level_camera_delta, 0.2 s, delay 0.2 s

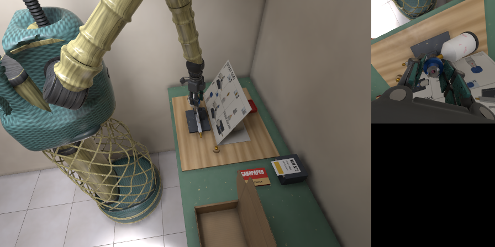R 12 823 863, 0 100 0, 51 0 86, 43. Base. Camera 1014, -5 76 64, 100 6 0

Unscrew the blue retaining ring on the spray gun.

R497500500500401501490 B500500500
